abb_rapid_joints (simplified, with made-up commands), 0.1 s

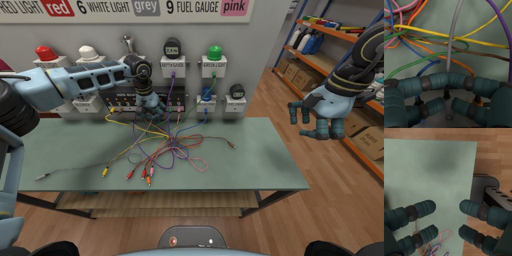R joints 130 76 -105 118 -70 107 41, 374 -319 220, -1 0 -100, -100 -4 1, 25, tips 19 -21 109, 19 21 109, -19 21 109, -19 -20 109. L joints 106 33 -109 80 -75 82 130, 552 172 105, 2 0 -100, 6 100 0, 0, tips 19 5 109, 19 -6 108, -19 -12 108, -19 11 108. Torso joints 644. Base. Head 0 48. Camera 131 -1 503, 67 0 -74, 0 -100 0
T_ROB_R: MoveAbsJ [129.7,76.4,-105.0,117.8,-70.2,106.8,40.7], v10, fine, tool0;
T_ROB_R: g_MoveTo 25.4;
T_ROB_R: Set_thumb [18.6,-21.1,108.8];
T_ROB_R: Set_index [18.6,20.6,108.9];
T_ROB_R: Set_middle [-18.6,21.0,108.6];
T_ROB_R: Set_ring [-18.6,-20.3,108.9];
T_ROB_L: MoveAbsJ [106.5,32.8,-108.7,79.6,-75.4,82.5,130.3], v10, fine, tool0;
T_ROB_L: g_MoveTo 0.0;
T_ROB_L: Set_thumb [18.6,4.8,109.2];
T_ROB_L: Set_index [18.6,-6.2,108.5];
T_ROB_L: Set_middle [-18.6,-11.6,107.9];
T_ROB_L: Set_ring [-18.6,11.1,107.6];
Set_torso [644.4];
Set_base [0.0,0.0,0.0];
Set_head [-0.1,48.0];

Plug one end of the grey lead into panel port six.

T_ROB_R: MoveAbsJ [129.6,76.2,-105.0,117.7,-70.2,106.7,40.7], v10, fine, tool0;
T_ROB_R: g_MoveTo 25.6;
T_ROB_R: Set_thumb [18.6,-21.7,108.7];
T_ROB_R: Set_index [18.6,20.7,108.7];
T_ROB_R: Set_middle [-18.6,21.1,108.5];
T_ROB_R: Set_ring [-18.6,-20.2,109.0];
T_ROB_L: MoveAbsJ [106.3,32.2,-108.6,78.4,-75.4,82.6,129.7], v50, fine, tool0;
T_ROB_L: Set_thumb [18.6,-7.2,98.2];
T_ROB_L: Set_index [18.6,10.8,93.0];
T_ROB_L: Set_middle [-18.6,4.9,94.4];
T_ROB_L: Set_ring [-18.6,-4.9,94.6];
